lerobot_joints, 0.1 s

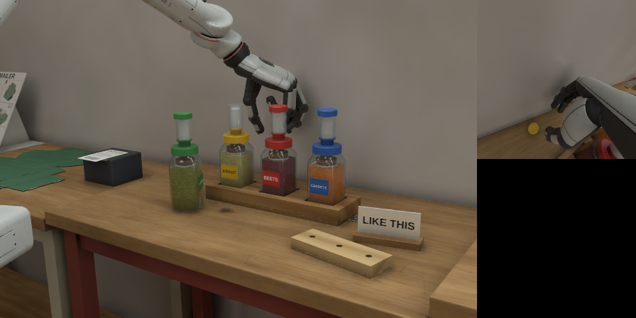R joints 28 37 80 -48 35 64, 733 -409 149, 20 1 -98, 35 -93 6, 48, tips 22 32 176, 34 101 178, 9 101 178, -14 57 94, -30 55 85. Torso joints 517. Base. Camera -568 -695 393, 93 27 -24, 27 -96 -3
{"j1.pos": 28.0, "j2.pos": 37.1, "j3.pos": 80.0, "j4.pos": -47.6, "j5.pos": 35.3, "j6.pos": 63.7, "grip.pos": 35, "thumb_x.pos": 21.6, "thumb_y.pos": 31.6, "thumb_z.pos": 176.3, "index_x.pos": 33.7, "index_y.pos": 100.8, "index_z.pos": 178.0, "middle_x.pos": 8.6, "middle_y.pos": 100.7, "middle_z.pos": 177.7, "ring_x.pos": -13.8, "ring_y.pos": 57.0, "ring_z.pos": 93.5, "little_x.pos": -29.9, "little_y.pos": 55.4, "little_z.pos": 84.6, "t1.pos": 517.5, "forward.pos": 0.0, "left.pos": 0.0, "turn_left.pos": 0.0}

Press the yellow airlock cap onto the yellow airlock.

{"j1.pos": 25.1, "j2.pos": 42.5, "j3.pos": 75.1, "j4.pos": -55.7, "j5.pos": 43.1, "j6.pos": 75.9, "grip.pos": 35, "thumb_x.pos": 21.7, "thumb_y.pos": 31.5, "thumb_z.pos": 176.3, "index_x.pos": 33.7, "index_y.pos": 100.8, "index_z.pos": 177.9, "middle_x.pos": 8.6, "middle_y.pos": 100.8, "middle_z.pos": 177.6, "ring_x.pos": -13.9, "ring_y.pos": 56.9, "ring_z.pos": 93.5, "little_x.pos": -29.5, "little_y.pos": 55.4, "little_z.pos": 84.6, "t1.pos": 517.5, "forward.pos": -0.1, "left.pos": 0.0, "turn_left.pos": 0.0}
